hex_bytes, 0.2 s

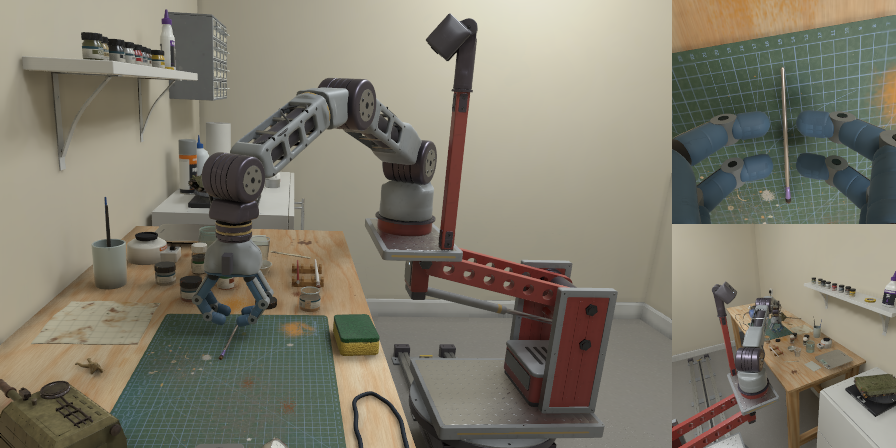R -158 395 830, 0 100 0, 100 0 -5, 18, tips 18 -17 131, 18 17 131, -18 17 130, -18 -17 130. Base. Camera 420, 1 25 97, 100 -5 0

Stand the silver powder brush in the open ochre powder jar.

7FF801810800800800DB9800800800800800800800800800800800800800800800
